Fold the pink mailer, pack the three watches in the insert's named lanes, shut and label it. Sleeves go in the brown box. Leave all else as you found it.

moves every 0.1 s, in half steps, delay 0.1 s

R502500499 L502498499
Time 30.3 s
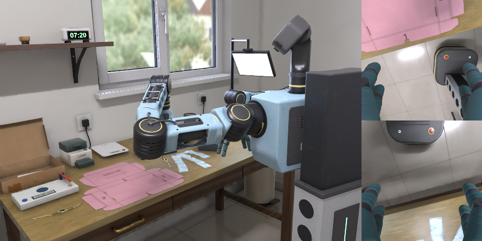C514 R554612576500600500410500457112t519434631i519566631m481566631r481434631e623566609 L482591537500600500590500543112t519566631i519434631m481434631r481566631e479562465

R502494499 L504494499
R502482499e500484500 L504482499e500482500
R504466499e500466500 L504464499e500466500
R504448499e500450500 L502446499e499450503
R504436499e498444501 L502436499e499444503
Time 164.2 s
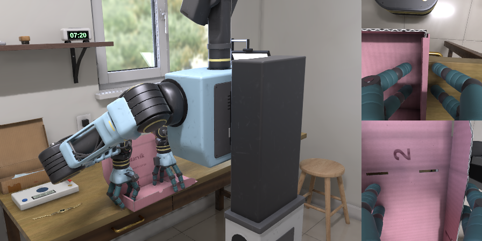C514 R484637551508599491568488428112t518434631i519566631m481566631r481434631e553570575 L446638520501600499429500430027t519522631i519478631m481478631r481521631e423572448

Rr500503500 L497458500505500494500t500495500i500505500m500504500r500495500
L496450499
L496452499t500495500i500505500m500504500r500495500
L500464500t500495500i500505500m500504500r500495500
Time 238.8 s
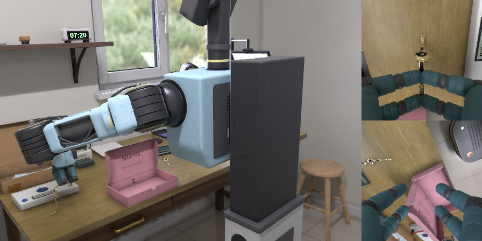C514 R497582573478597503523508403039t519472631i519527631m481528631r481472631e583546584 L396616513500600500439500580000t519506608i519493608m481493608r481507609e414553439

L494458492
hold
L500492497
hold
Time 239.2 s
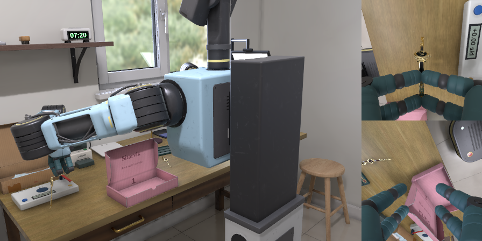C514 R497582573478597503523508403039t519472631i519527631m481528631r481472631e583546584 L395610512500600500439500580000t519506608i519493608m481493608r481507609e413551438

hold
hold
hold
hold
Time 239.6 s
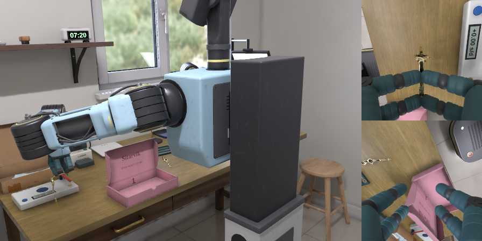C514 R497582573478597503523508403039t519472631i519527631m481528631r481472631e583546584 L395609512500600500439500580000t519506608i519493608m481493608r481507609e413551438

hold
hold
hold
hold
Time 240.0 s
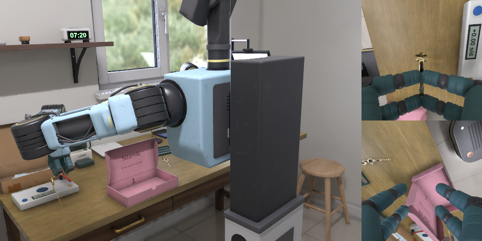C514 R497582573478597503523508403039t519472631i519527631m481528631r481472631e583546584 L395609512500600500439500580000t519506608i519493608m481493608r481507609e414551438

L504494498
L517480499
L532460497501498501500
L549440497500496500500
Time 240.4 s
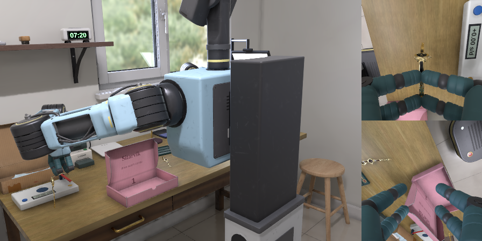C514 R497582573478597503523508403039t519472631i519527631m481528631r481472631e583546584 L395609512500600500439500580000t519506608i519493608m481493608r481507609e413551438

L561424496500494500500
L568416494
L571414494501496499500
L572414496501496499500
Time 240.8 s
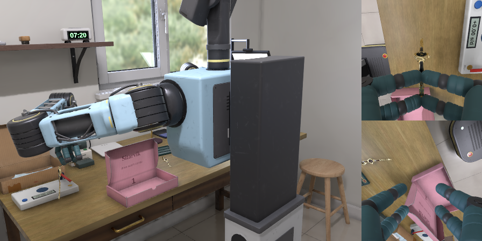C514 R497582573478597503523508403039t519472631i519527631m481528631r481472631e583546584 L405596512499600500437499578000t519506608i519493608m481493608r481507609e413547436

L572414496500496497500
L571414497499494499500
L571414497
L569414496499496499500e497456521
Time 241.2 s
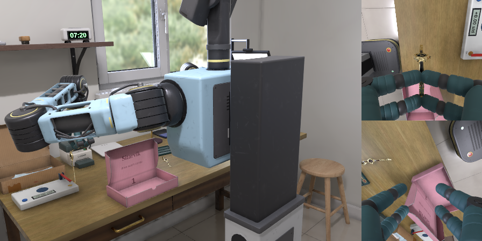C514 R497582573478597503523508403039t519472631i519527631m481528631r481472631e583546584 L415584512500600501436499577000t519506608i519493608m481493608r481507609e412545436

L569416496499496499500e495440517
L564422496500496497500e499434513
L556434495500496497500e500436508
L538454497e502454507
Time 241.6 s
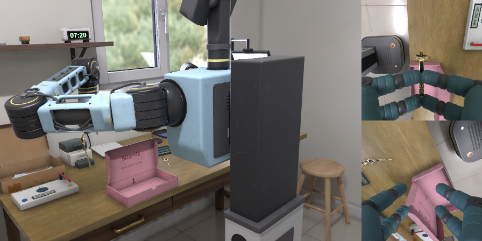C514 R497583573478597503523508403039t519472631i519527631m481528631r481472631e583546584 L426571511499600501434499575000t519506608i519493608m481493608r481507609e412537439

hold
L507490498500498500500
hold
hold
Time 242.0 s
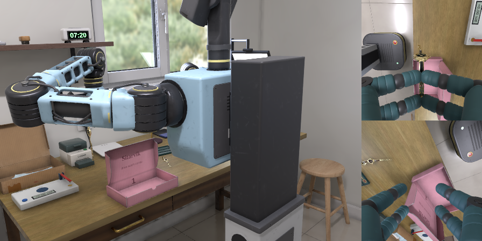C514 R497583573478597503523508403039t519472631i519527631m481528631r481472631e583546584 L431565511500600501433499574000t519506608i519493608m481493608r481507609e412531439

hold
B500498500
B501493498
B502484495
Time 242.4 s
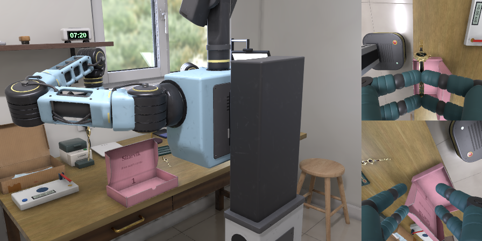C514 R497582573478597503523508403039t519472631i519527631m481528631r481472631e583546584 L431565511500600501432499574000t519506608i519493608m481493608r481507609e412531439

B503475492
L509498505 B504466490
B505458488
B506451486
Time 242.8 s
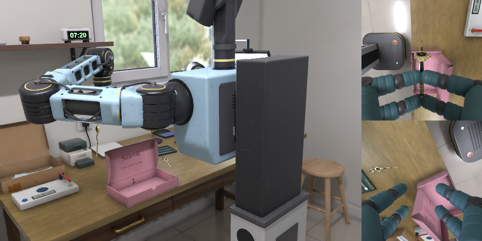C514 R506582581478598504521508402039t519472631i519527631m481528631r481472631e592546590 L438565521500600501434499575000t519506608i519493608m481493608r481507609e418531450

B506446484
B506441483
B507437482
B507435481
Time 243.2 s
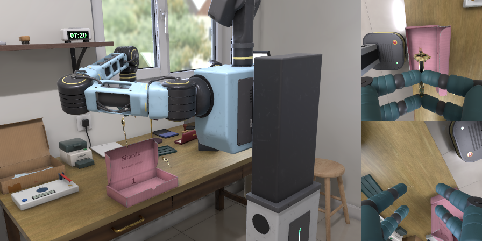C514 R527582600478598505516508402039t519472631i519527631m481528631r481472631e613546605 L456565543500600501438499578000t519506608i519493608m481493608r481507609e433531473

B507433480
B507433480
B508435481
B507438482
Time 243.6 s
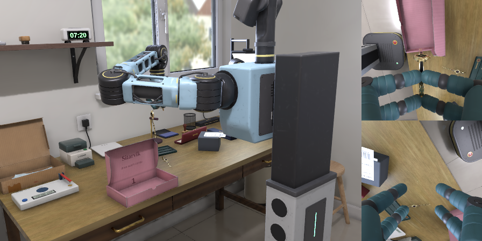C514 R554583622478597506510508401039t519472631i519527631m481528631r481472631e641546622 L481565569500600501442499582000t519506608i519493608m481493608r481507609e453531501

B506441483
B506446484
B506452486
B505459488
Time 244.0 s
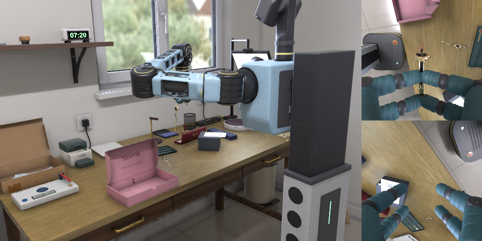C514 R580583641479597507505508400039t519472631i519527631m481528631r481472631e666546636 L504565592500600501447499585000t519506608i519493608m481493608r481507609e472531524

B504466490
B503475492
B502484495
B501493498
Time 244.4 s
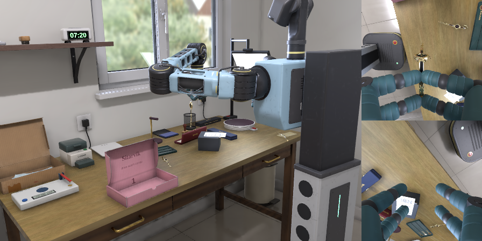C514 R596583651479597507502508400039t519472631i519527631m481528631r481472631e681546644 L518565605500600500449499586000t519506608i519493608m481493608r481507609e484531538

B505499500
B515503500
B527506501
B537508501
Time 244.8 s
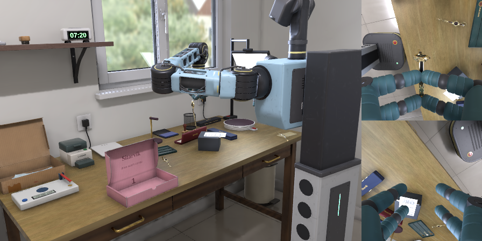C514 R596582653479597508501509400039t519472631i519527631m481528631r481472631e681546647 L518565607500600501450499586000t519506608i519493608m481493608r481507609e484531542

B545509501
B549510501
B548511501
B544510500
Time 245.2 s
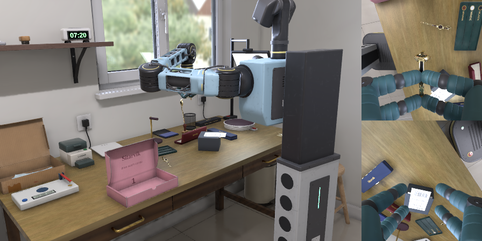C514 R582583668479597507502508400039t519472631i519527631m481528631r481472631e668547661 L504565622500600501449500586000t519506608i519493608m481493608r481507609e471531555

B537508500
B527505501
B515503501
hold
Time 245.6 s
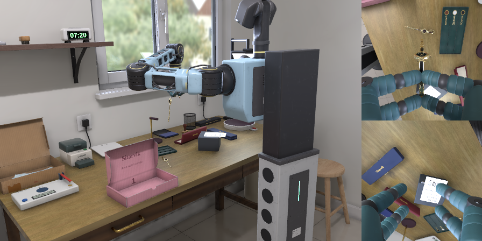C514 R570583681479598507502508400039t519472631i519527631m481528631r481472631e656546674 L492566635500600500449500586000t519506608i519493608m481493608r481507609e459531568

hold
hold
hold
hold
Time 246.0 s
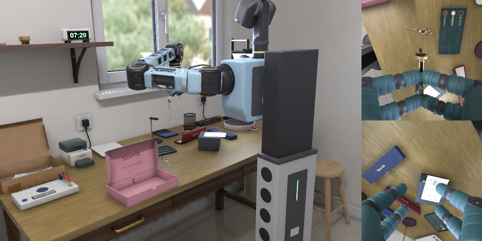C514 R570582680479597508502508400039t519472631i519527631m481528631r481472631e656546674 L493565634500600501449499586000t519506608i519493608m481493608r481507609e459531568

hold
hold
hold
hold
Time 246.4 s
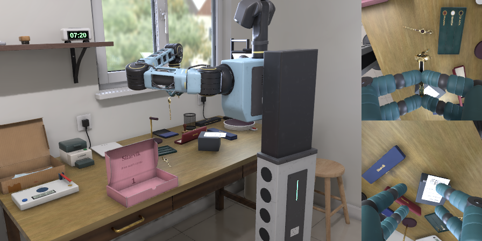C514 R570583681479598507502508400039t519472631i519527631m481528631r481472631e656546674 L492565635500600501449500586000t519506608i519493608m481493608r481507609e459531568

hold
hold
E505498
E526490
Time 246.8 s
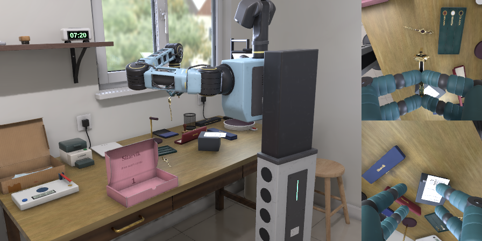C514 R570583681479597508502508400039t519472631i519527631m481528631r481472631e656546674 L492565634500600501449499586000t519506608i519493608m481493608r481507609e459531568

E557480
E586470
E598466
E590469
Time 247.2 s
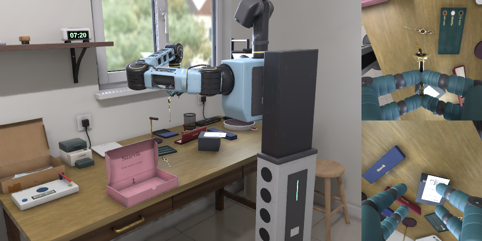C514 R570582681479597508502508400039t519472631i519527631m481528631r481472631e656546674 L492565634500600501449499586000t519506608i519493608m481493608r481507609e459531568

E562479
hold
hold
hold
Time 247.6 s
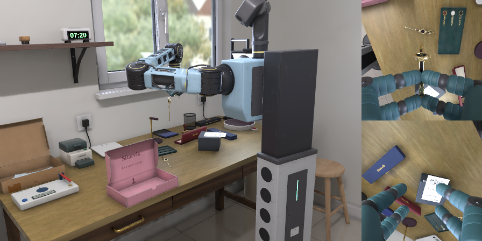C514 R570582681479597508502508400039t519472631i519527631m481528631r481472631e656546674 L492565634500600501449499586000t519506608i519493608m481493608r481507609e459531568

hold
hold
hold
hold
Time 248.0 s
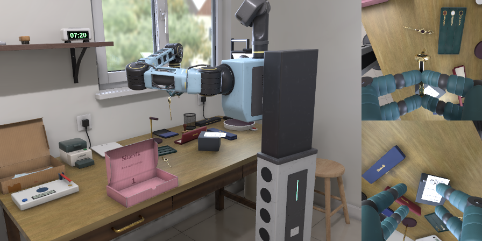C514 R570582681479597508502508400039t519472631i519527631m481528631r481472631e656546674 L492565634500600501449499586000t519506608i519493608m481493608r481507609e459531568

hold
hold
hold
hold
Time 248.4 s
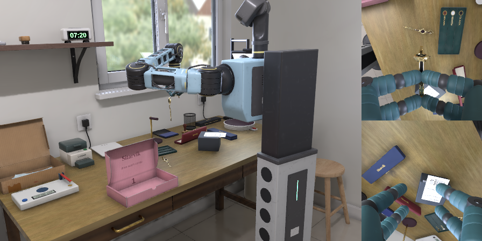C514 R570582681479597508502508400039t519472631i519527631m481528631r481472631e656546674 L492565634500600501449499586000t519506608i519493608m481493608r481507609e459531568

hold
hold
L483518507502500496500
L463540516503500494500
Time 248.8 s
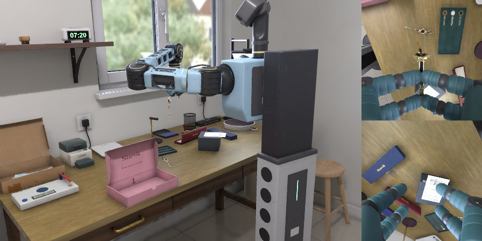C514 R570582681479597508502508400039t519472631i519527631m481528631r481472631e656546674 L492565634500600501449499586000t519506608i519493608m481493608r481507609e459531568

L442564528506500490500
L430576535506500490500
L422584537507500489500
L419588539508500491500
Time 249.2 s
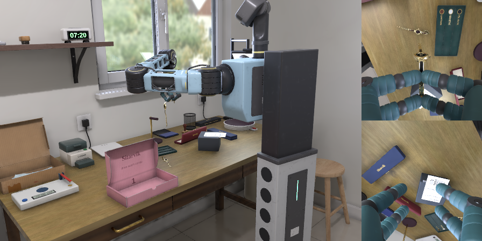C514 R570582681479597508502508400039t519472631i519527631m481528631r481472631e656546674 L485574639505600502449500586000t519506608i519493608m481493608r481507609e458535566

L419590539508500491500
L419590539508500491500
L419590539507498492500
L417590540507498492500
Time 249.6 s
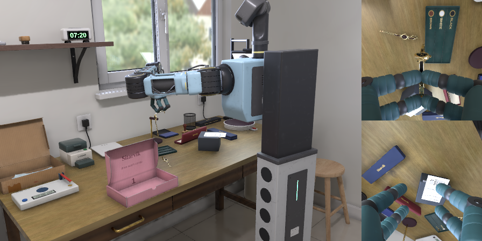C514 R570582681479597508502508400039t519472631i519527631m481528631r481472631e656546674 L472588645512599506450501586000t519506608i519493608m481493608r481507609e458540566

L420590541508498491500
L420588541509500492500
L427582537508500493500
L435572532508500493500
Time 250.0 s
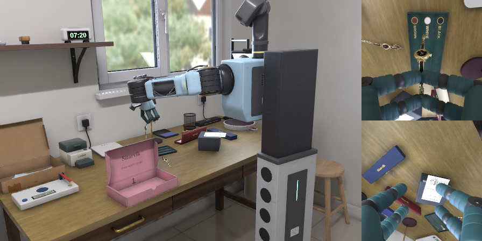C514 R570582681479597508502508400039t519472631i519527631m481528631r481472631e656546674 L459603652518598509449501586000t519506608i519493608m481493608r481507609e460546571

L451554523
L465538515
L482520508
hold
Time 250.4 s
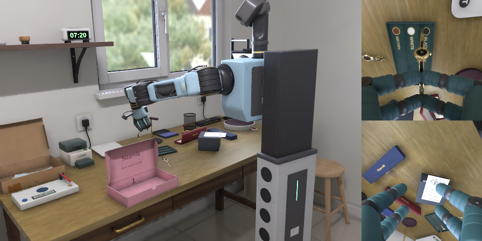C514 R570583681479597508502508400039t519472631i519527631m481528631r481472631e656546674 L449613657522597512449501586000t519506608i519493608m481493608r481507609e464550578

hold
hold
hold
hold
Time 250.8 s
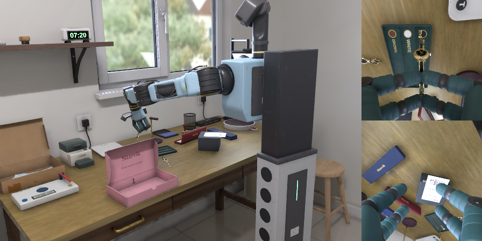C514 R570582681479597508502508400039t519472631i519527631m481528631r481472631e656546674 L448614658521597512449500586000t519506608i519493608m481493608r481507609e464551580

hold
hold
L503508501
L506518503500498500500
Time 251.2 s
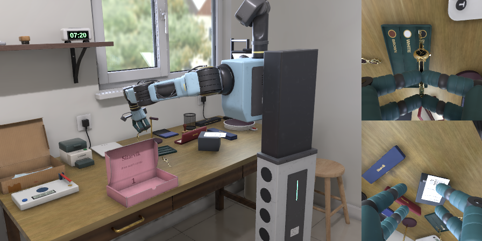C514 R570582681479597508502508400039t519472631i519527631m481528631r481472631e656546674 L448614658521597512449500586000t519506608i519493608m481493608r481507609e464551579

L518520508
L529516515
L539510519
L542506522
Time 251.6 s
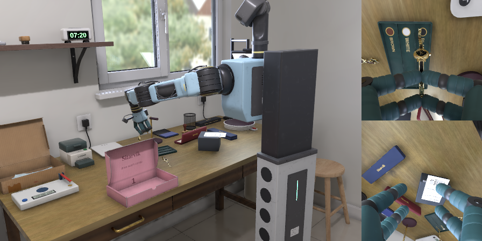C514 R570582681479597508502508400039t519472631i519527631m481528631r481472631e656546674 L450617659521597512448500586000t519506608i519493608m481493608r481507609e465552581

L542508522
L540510521
L537514520
L536516519
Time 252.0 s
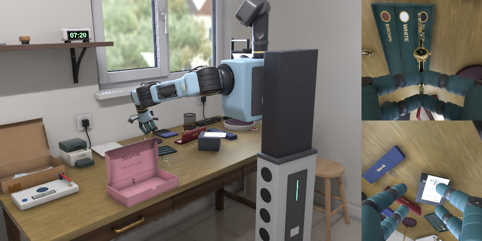C514 R570582681479597508502508400039t519472631i519527631m481528631r481472631e656546674 L457619663521597512448500586000t519506608i519493608m481493608r481507609e467553583

L533518518
L532520516
L531520515
L528522514
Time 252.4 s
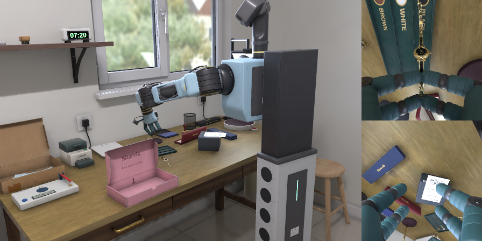C514 R570582681479597508502508400039t519472631i519527631m481528631r481472631e656546674 L462622666521597512448500586000t519506608i519493608m481493608r481507609e469554586

L527524512
L525526511
L523526512
L522528511
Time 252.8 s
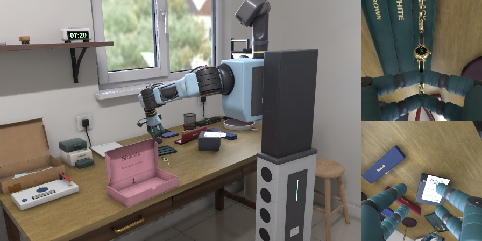C514 R570582681479597508502508400039t519472631i519527631m481528631r481472631e656546674 L467626669521597512448500586000t519506608i519493608m481493608r481507609e471556588

L519528510
L518528508
L515530506501500502500
L515530506
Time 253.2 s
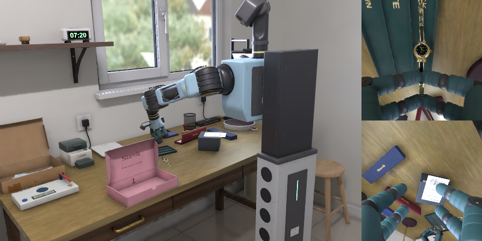C514 R570582681479597508502508400039t519472631i519527631m481528631r481472631e656546674 L470630671521597512448500586000t519506608i519493608m481493608r481507609e473558591

L512530505
L511530503
L508530502
L507530501499500503500
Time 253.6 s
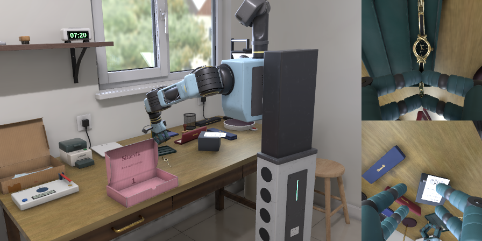C514 R570583681479597508502508400039t519472631i519527631m481528631r481472631e656546674 L472636672520597512448500586000t519506608i519493608m481493609r481507609e476560593

L501524497493500511500
L494520494488500523500
L491516492483500530500
L488512491483500530500
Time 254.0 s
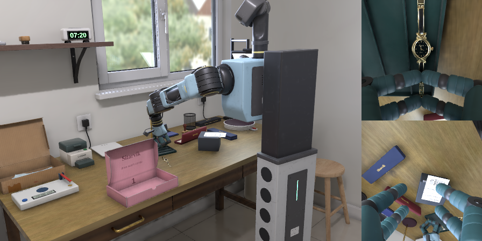C514 R570582681479597508502508400039t519472631i519527631m481528631r481472631e656546674 L472640672516598509448500586000t519506608i519493608m481493609r481507609e479562596

L491508492488500523500
L494506494492500514500t500498499i500504498m500503498r500497498
Lt500499499i500501499m500501499r500499499
Lt500507500i500494500m500494500r500506500
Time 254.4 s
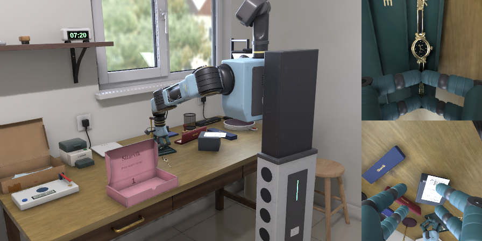C514 R570583681479597508502508400039t519472631i519527631m481528631r481472631e656546674 L470642671502600502448500586000t519506608i519493608m481493608r481507608e482561599

Lt500510500i500491500m500491500r500509500
Lt500509501i500492501
Lm500495501
hold
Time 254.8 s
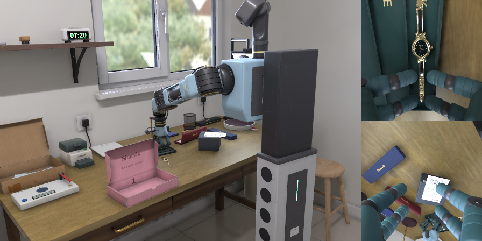C514 R570582681479597508502508400039t519472631i519527631m481528631r481472631e656546674 L470642671501600501448500586012t519514608i519486609m481486609r481513609e483561599

hold
Lm500499500
hold
Lt500501501
hold
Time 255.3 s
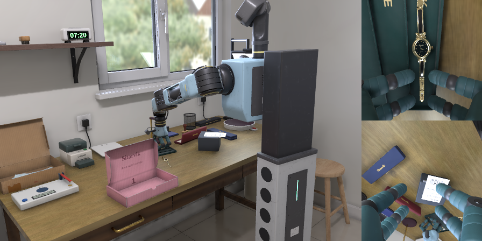C514 R570583681479597508502508400039t519472631i519527631m481528631r481472631e656546674 L470642671501600501448500586015t519515609i519484609m481484609r481515609e483561599

hold
Lt500501501
hold
L500500496
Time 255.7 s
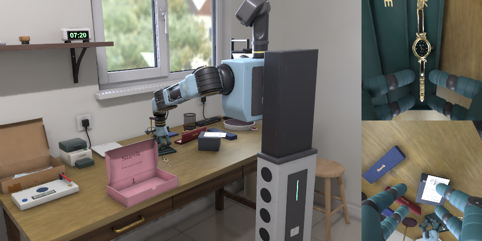C514 R570582681479597508502508400039t519472631i519527631m481528631r481472631e656546674 L470642671501600501448500586015t519516609i519484609m481484609r481516609e483561599

Lt500501500
hold
Lt500501500
hold
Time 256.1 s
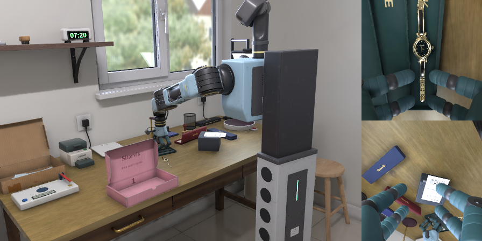C514 R570583681479597508502508400039t519472631i519527631m481528631r481472631e656546674 L470642671501600501448500586016t519516609i519484609m481484609r481516609e482561599

hold
hold
hold
hold
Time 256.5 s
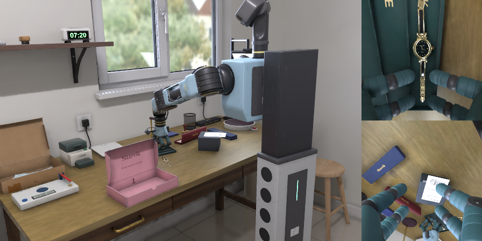C514 R570583681479597508502508400039t519472631i519527631m481528631r481472631e656546674 L470642671501600501448500586016t519516609i519484609m481484609r481516609e482561599

hold
hold
hold
Lt500500501
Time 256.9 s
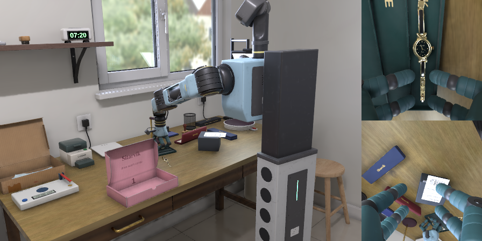C514 R570583681479597508502508400039t519472631i519527631m481528631r481472631e656546674 L470642671501600501448500586016t519516609i519484609m481484609r481516609e482561599

hold
hold
hold
hold
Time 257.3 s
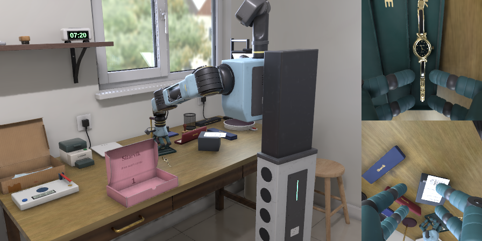C514 R570582681479597508502508400039t519472631i519527631m481528631r481472631e656546674 L470642671501600501448500586016t519516609i519484609m481484609r481516609e482561599

hold
hold
hold
hold
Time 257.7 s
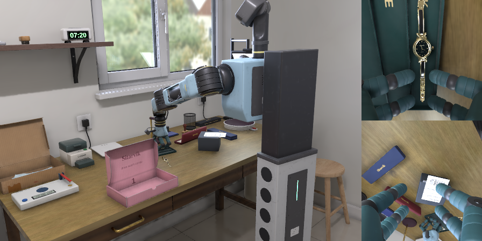C514 R570583681479597508502508400039t519472631i519527631m481528631r481472631e656546674 L470642671501600501448500586016t519516609i519484609m481484609r481516609e482561599

hold
hold
hold
hold
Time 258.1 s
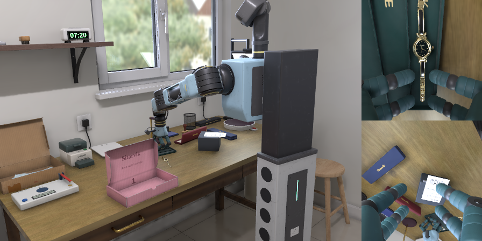C514 R570583681479597508502508400039t519472631i519527631m481528631r481472631e656546674 L470642671501600501448500586016t519516609i519484609m481484609r481516609e482561599

hold
hold
hold
L502482495t500500499
